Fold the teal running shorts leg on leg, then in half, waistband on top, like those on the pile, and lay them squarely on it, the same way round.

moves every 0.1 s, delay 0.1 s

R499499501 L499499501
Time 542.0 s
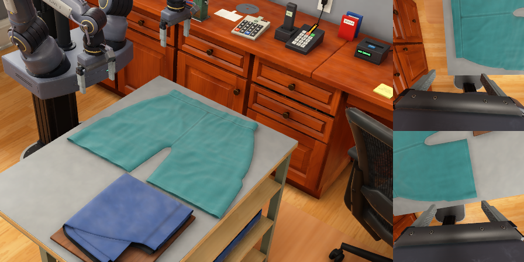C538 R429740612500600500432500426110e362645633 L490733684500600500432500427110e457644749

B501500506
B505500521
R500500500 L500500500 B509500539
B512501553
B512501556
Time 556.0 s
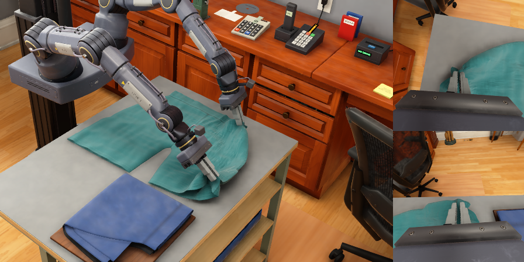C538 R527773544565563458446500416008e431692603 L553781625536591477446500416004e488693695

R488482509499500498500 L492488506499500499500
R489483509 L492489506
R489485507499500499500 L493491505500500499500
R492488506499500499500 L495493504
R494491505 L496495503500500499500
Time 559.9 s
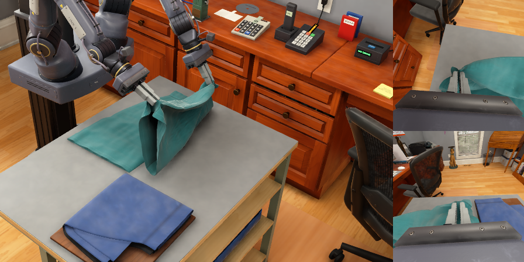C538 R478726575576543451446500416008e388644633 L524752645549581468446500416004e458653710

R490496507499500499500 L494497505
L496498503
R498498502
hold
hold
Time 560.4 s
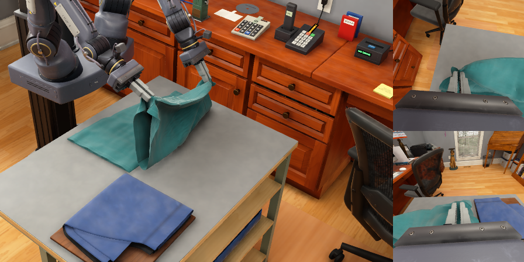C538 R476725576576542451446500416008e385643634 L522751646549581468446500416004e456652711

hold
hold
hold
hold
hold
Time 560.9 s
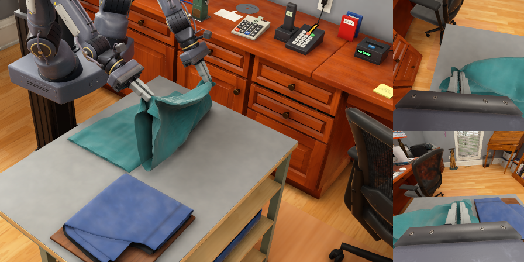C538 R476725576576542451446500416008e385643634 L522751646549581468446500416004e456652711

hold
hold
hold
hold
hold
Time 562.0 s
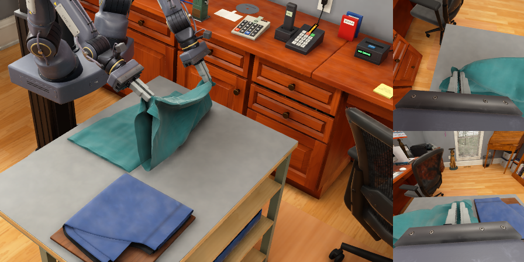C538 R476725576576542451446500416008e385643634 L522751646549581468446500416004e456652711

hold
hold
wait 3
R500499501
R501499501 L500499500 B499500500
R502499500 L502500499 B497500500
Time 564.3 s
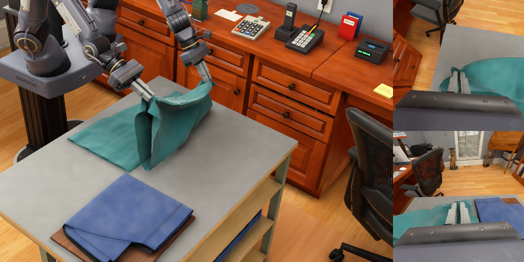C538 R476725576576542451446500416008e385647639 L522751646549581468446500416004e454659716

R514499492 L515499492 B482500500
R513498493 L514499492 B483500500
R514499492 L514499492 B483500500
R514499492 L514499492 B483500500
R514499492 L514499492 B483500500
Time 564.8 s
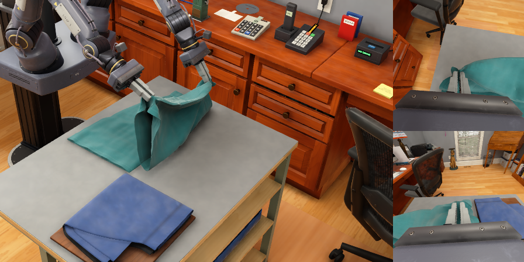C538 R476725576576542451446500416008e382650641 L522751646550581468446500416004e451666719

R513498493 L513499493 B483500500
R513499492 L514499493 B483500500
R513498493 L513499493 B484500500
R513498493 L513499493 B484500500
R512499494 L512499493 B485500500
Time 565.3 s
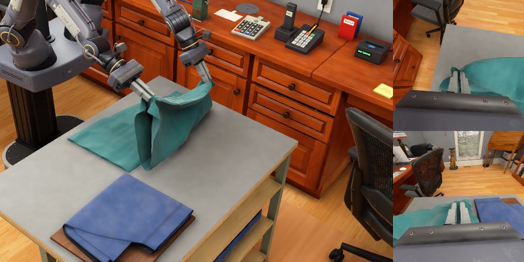C538 R476725576576542451446500416008e380654643 L522751646550581468446500416004e448672721

R511499494 L511498493 B485500500
R510498494 L510498494 B487500500
R510499494 L510499495 B487500501
R508498495 L509499495 B489500501
R508498496 L509499496 B490500500
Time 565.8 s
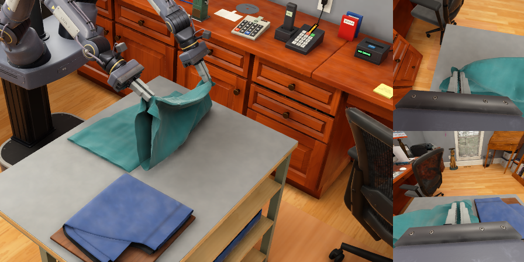C538 R476725577577542451446500416008e377657644 L522751646550581468446500416004e445678722

R507499496 L507499496 B491500500
R506499497 L506499497 B491500500
R505498498 L505499497 B492500500
R504499499 L504498498 B494500500
R504499498 L503499499 B496500500
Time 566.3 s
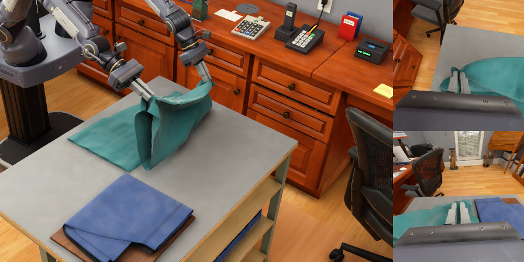C538 R476725577577542451446500416008e375660644 L522751646550581468446500416004e444682723

L503500500 B497500500
R500499500
hold
hold
hold
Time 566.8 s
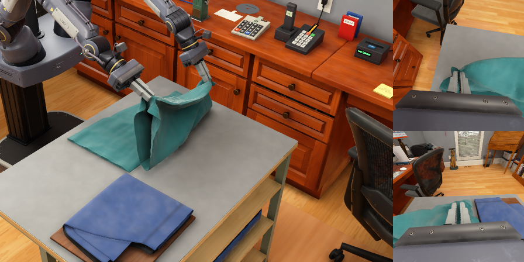C538 R476725577577542451446500416008e375660644 L522751646550581468446500416004e444683723

hold
hold
hold
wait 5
R495500504 L496500503
R490501507 L492500506
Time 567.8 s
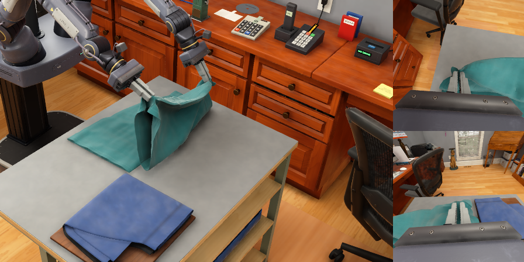C538 R476725577577542451446500416008e375660644 L522752646550581468446500416004e443683723

R485502510499500499500 L489500507499500499500
R483505513499500498500 L488502508499500498500
R480508515499500498500 L487505509499500498500
R477511516498500497500 L486507511499500498500
R475514517498500497500 L484508511498500497500
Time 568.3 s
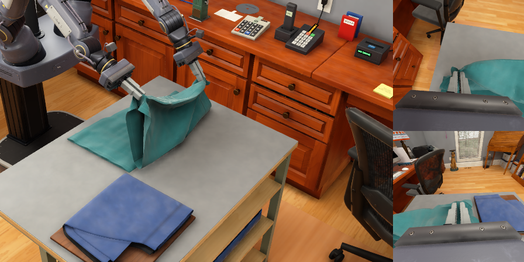C538 R466729583578538450446500416008e372656649 L516754650552579467446500416004e439675725

R474516518498500497500 L483509511498500497500
R473517518498500496500 L483510511498500497500
R473520518497500496500 L484511512498500496500
R474521518497501496500 L483512512498500496500
R475521517497501497500 L484513511498500497500
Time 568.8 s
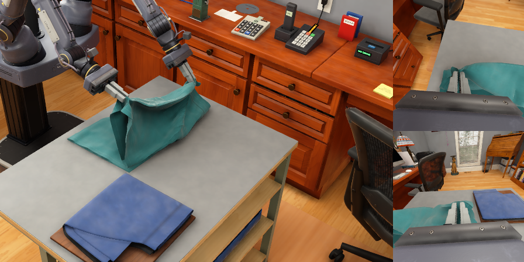C538 R453738591580531449446500416008e372655650 L508759655557574464446500416004e431670723

R475522517498500496500 L484514511498500497500
R476521515498500496500 L485513510498499496500
R477522516498500496500e518515493 L485512510498499496500
R478522515497500496500 L486512510498500496500
R479523515497500496500 L487514510498500497500
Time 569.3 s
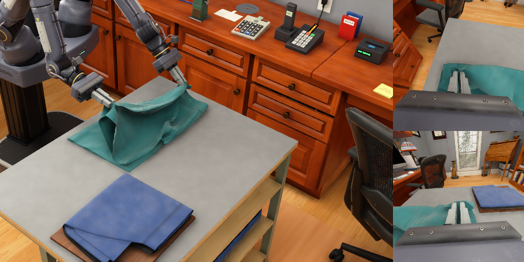C538 R440751600582523447446500416008e380661647 L499767661562568461446500416004e414671709

R479523514497500496500 L487514509498500497500
R480523514498500497500 L487513509498500496500
R482521513499500498500 L488513509498500496500
R484520512 L490512508498500497500
R485520511 L491512507498500497500
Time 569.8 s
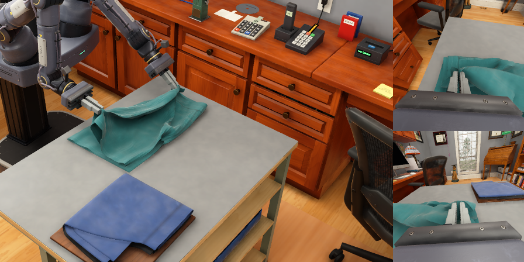C538 R430763607583518447446500416008e389675640 L493774665565563458446500416004e401680699

R486519510 L492511507498500497500
R487517509 L492510506
R490514508 L494508505499499499500
R492511506 L495507504
R494509505 L495506504
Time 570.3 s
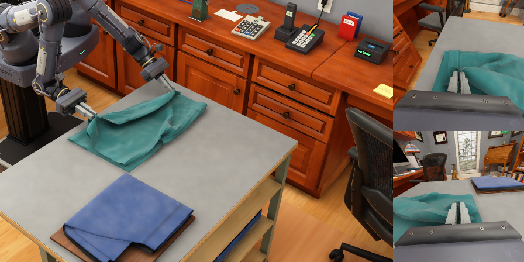C538 R424771610583518447446500416008e393684637 L490779667567560457446500416004e396687694

R495507504 L496504503e496507497
L498502502e498505498
Le500502499
hold
hold
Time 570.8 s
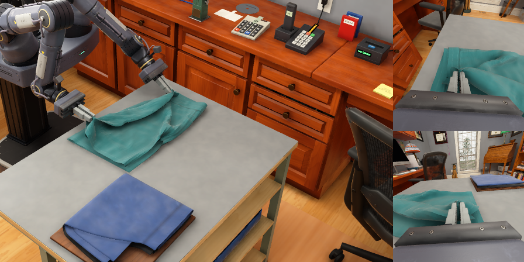C538 R422774611583518447446500416008e395689635 L489781668567560457446500416004e394690693

hold
R499499501
hold
R499500502 L499500502
R498502503499500500500 L498501502
R496503503 L498501502500501500500
R496504503 L498501502
R496504503 L498502503
R496503503 L497502503
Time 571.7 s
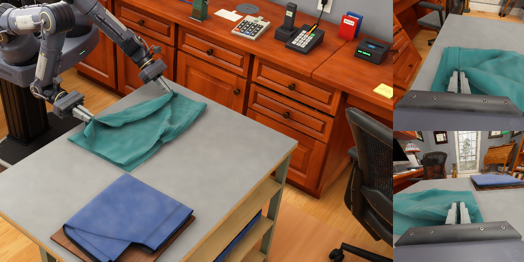C538 R421776612583517447446500416008e396692634 L488782668567560457446500416004e394690692

R496503503 L497502503
R497504503 L497502502
R497504503 L498502502
R497504503 L498502502
R496504503 L498502502
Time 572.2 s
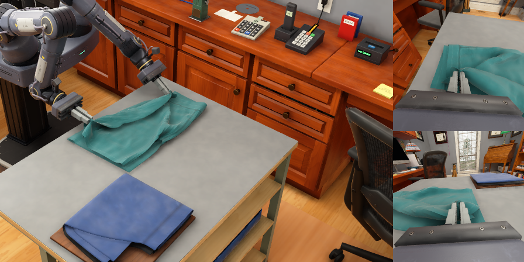C538 R420778613583517447446500416008e397695633 L487783669567560457446500416004e393691692

R496504503e504509501 L498502502
R497503503 L498501502
R497503503 L498501503
R496504503 L497502503
R497504503 L498502502
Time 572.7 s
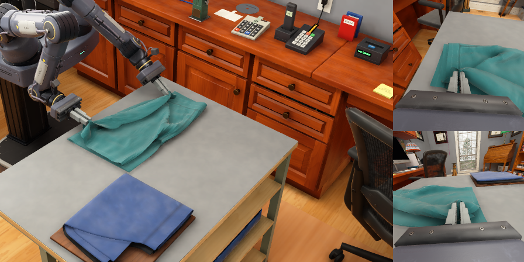C538 R418781614583517447446500416008e398699633 L486785670567560457446500416004e392693691

R497504503 L498502502
R497504503 L498502503
R497504503 L498502503
R497504503 L498502502
R497504502 L498502502
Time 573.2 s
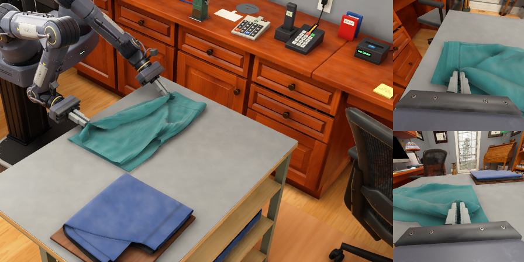C538 R416783615583517447446500416008e399703632 L485786670567560457446500416004e392694691

R497504502 L498502502
R497504502 L498502502
R497504503 L498502502
R497504503 L498502502
R497504503 L498503502
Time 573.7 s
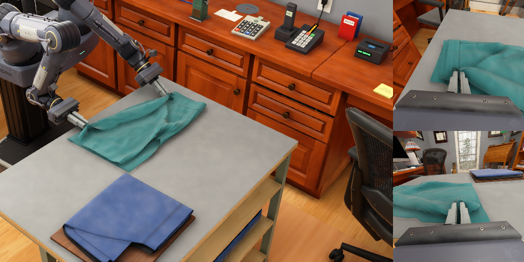C538 R415786616583517447446500416008e399706631 L484787671567560457446500416004e391695690

R498504502 L499503502
R498503502 L499501502
hold
hold
hold
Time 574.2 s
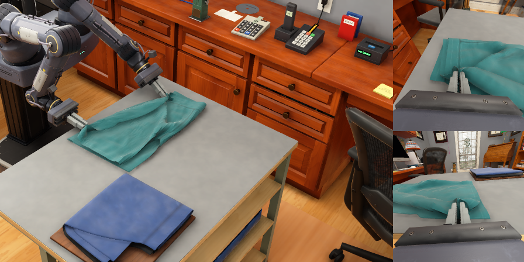C538 R414788617583517447446500416008e399709631 L484788671567560457446500416004e391696690

hold
hold
R499499501
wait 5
R499499500500500500505 L500500501500500500510
R499499499 L501500503500500500508
R498499497500500499516 L502501505500499500520
R496499497 L503501507
R495499496500499500512 L503500507500500500526
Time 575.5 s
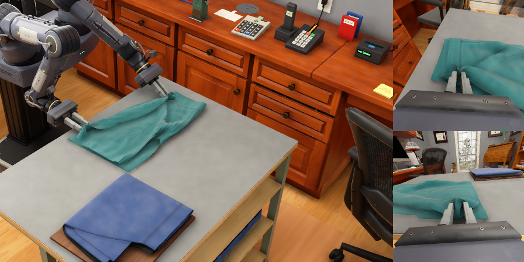C538 R413788615583517447446500416024e399710630 L484789673567560457446500416014e392697690

R495499496 L502498507
R494499496499500500512 L502499508500500500532e502502500
R494499497 L502499509
R494499497500500500508 L502499508500500500511
R494498497501500501500 L501498508
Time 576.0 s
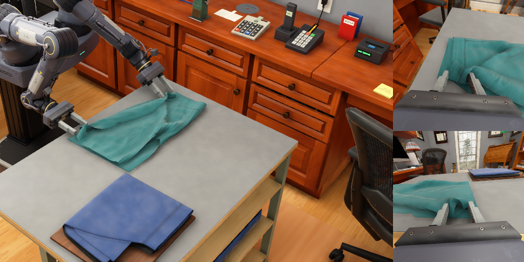C538 R411788613583517447446500416055e398710629 L485789676567560457446500416055e393697690

R494498498501500502500 L500499507
R493497501501500502500 L497497507
R492496503501500502500 L494496508
R491494505502500503500 L491494509
R491492506502500504500 L490492510
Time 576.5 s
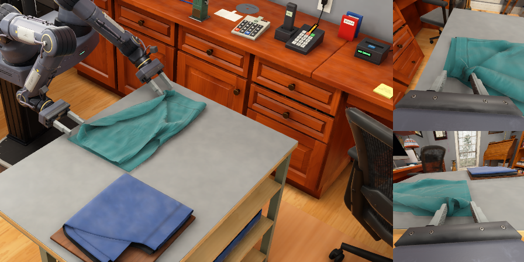C538 R407786613582522448447500416056e396707628 L483787680567560457446500416056e392695691

R492489507503500504500 L489489509
R492488506503500505500 L488488508
R494488505504500506500 L489488508
R496489504504500506500 L491489507e491492503
R498492502 L496493504
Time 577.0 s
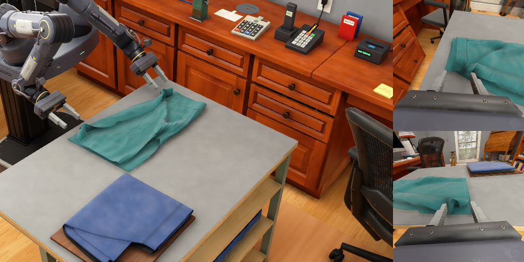C538 R403781615580533450447500415056e395695631 L478782684567560457446500416056e387689693

hold
hold
hold
L499499501
R499499501500500501500
R500498501499500504500 L499498501503502500500
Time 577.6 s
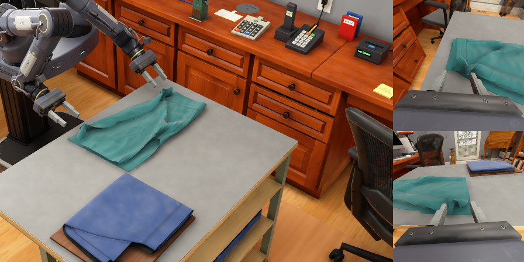C538 R403780615580534450446500416056e395693632 L478781684567560457446500416056e387689693

R501496501498499507500 L499496502506504500500
R501494500497497509500 L500495502507505500500
R501494500497496510500e502477520 L500494502508505501503
R501494500497496511500 L500495501509506501500
R501494500496496512500 L499494501509507501500
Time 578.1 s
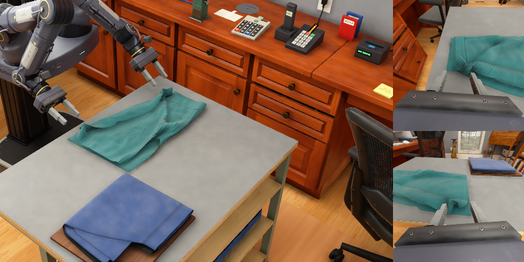C538 R404778615576543452451489413056e395685638 L477779684563566459440509421056e388684695

R501494499496495512500 L498494502510507501500
R502494499497495513503 L498494501510507501500
R503494499497494513500 L499495501510508501500
R503493499497493514500 L499495501511509502500
R503494498497492514500 L499495501511510502500
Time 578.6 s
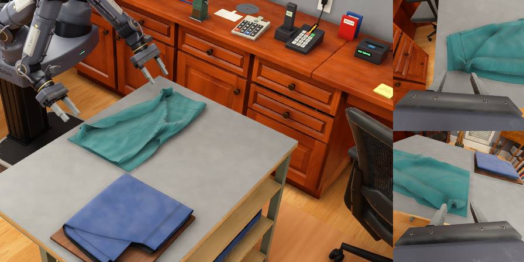C538 R405775614568558456466472410056e391668653 L477776684555575465428523435059e394672703

R503494498497492514500 L499494501511511502503
R503494498497491515500 L498495502512511503500
R503494498497491515500e490483521 L498496502511511503504
R503495497497491514500 L499496501510511502500
R503496497498491513500 L499496500510511502500
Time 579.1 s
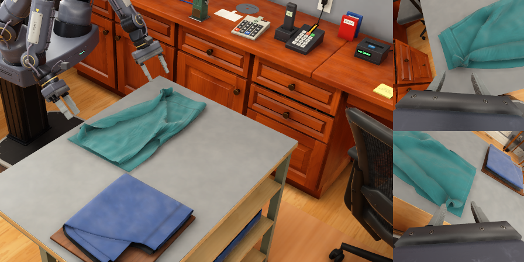C538 R407773612558573463490461408059e386658663 L476774684545584471415530456063e412659721

R504496497499490513500 L500494500510511502500
R504496497499490513500 L501492501509512503500
R504496495499489514500 L497495500510513504500
R504496495500488514503 L497497500510513504503
R504496495500488513500e482493490 L497498499509513504500
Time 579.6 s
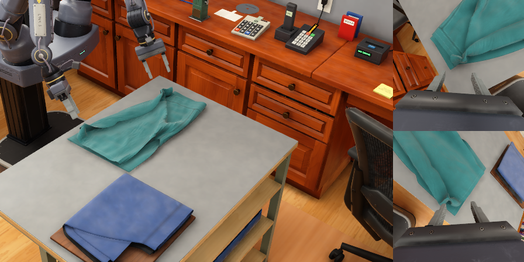C538 R409771610545585472518461410059e374651662 L476772684535591478407531481063e436659745

R505496494499488512500e498500500 L498497499508513504500
R506498495500488512500e515506510 L499497500508513505504
R505499495501488512500e527511516 L499498500508513505500
R505499495501487512500 L499498500508514505500
R504499495502487512500 L499499500507513504500
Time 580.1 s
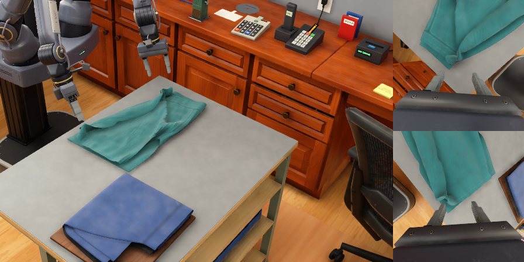C538 R413770607531593480546468417062e381655666 L476770684522596485403524508067e443664750

R504499494502488511500 L499498499507513504500
R505499494502488510500 L499498499507513504503
R505499494503488510500 L499499499506512505500
R505499494503488509500 L499499500505511505500
R505500493503489509500 L499499500505511505500
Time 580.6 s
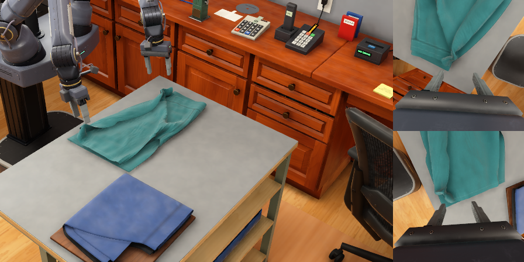C538 R416770603515598490568482429062e392663668 L476770683511599492406513532070e448669750

R505500494503490508500 L500499500504511504500
R505500495503490507503 L500500499504510504500
R505500495503491506500 L500499499504509504500
R505500495504492505500 L499499499503508504503
R504500495504492505500 L499500500502508504500
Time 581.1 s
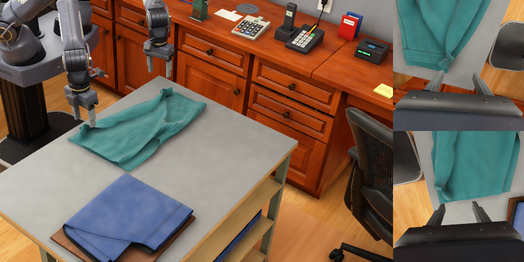C538 R419770600503600498581496441065e397669665 L476770683502600498413503549070e451674749

R503500497502494503500 L499500500501506503500
L499500501501503501500
R500499500500499500500
hold
L500499500
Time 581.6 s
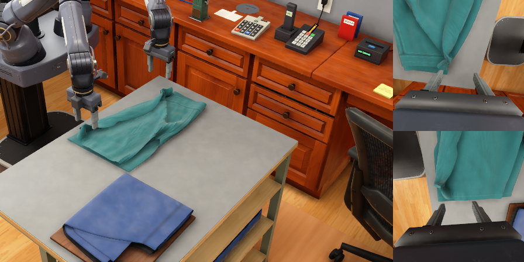C538 R420770599500600500584500446065e398671663 L476770683500600500416500554073e452675749

hold
hold
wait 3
B508500500
B521500500
B536500500
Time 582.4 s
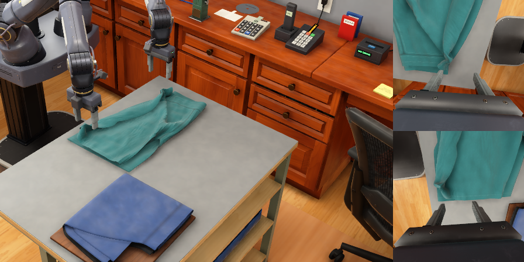C538 R420770599501600500584499446065e399671663 L476770682500600500416500554073e453676748

B548500500
B556500501
B558500501
B557500500
B550500500
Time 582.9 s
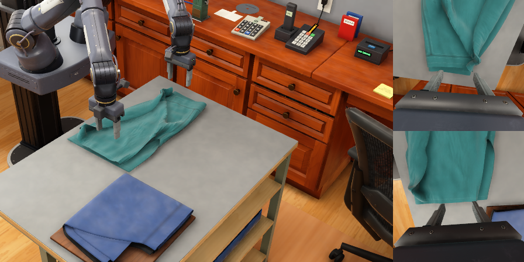C538 R442770586501600500584499446065e421671650 L499770670500600500416500554073e475676736

B540500500
B528500500
B512500500
hold
hold
